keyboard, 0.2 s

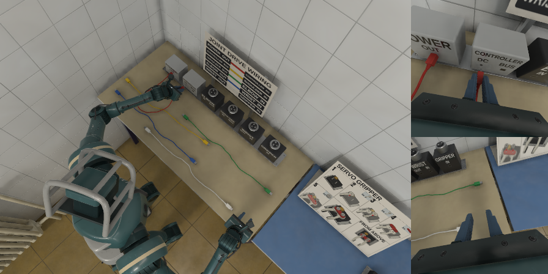R 226 1332 120, 48 71 51, 73 0 -68, 30. L -93 1411 818, 49 69 54, 73 2 -68, 13. Base. Camera 2262, 3 93 35, 100 -3 0

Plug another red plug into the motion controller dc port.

L> d2 w1 x13
